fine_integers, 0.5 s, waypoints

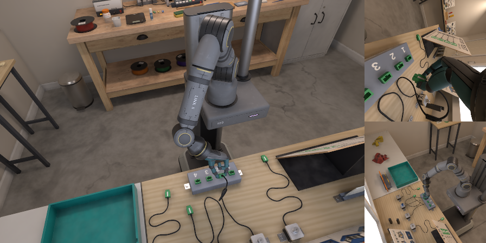R 411 -130 114, 48 2 -88, -3 100 1, 7, tips 13 26 105, 13 55 106, 6 38 53. Base. Camera 742 -302 783, -67 11 -73, 23 97 -7
41143,-12960,11351,-431,26452,190,730,1266,2630,10478,1309,5465,10558,562,3776,5257,0,0,0

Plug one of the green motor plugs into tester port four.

37910,-20392,8472,162,21313,440,0,1428,3775,10168,1393,4321,10246,561,3779,5250,6,5,-2
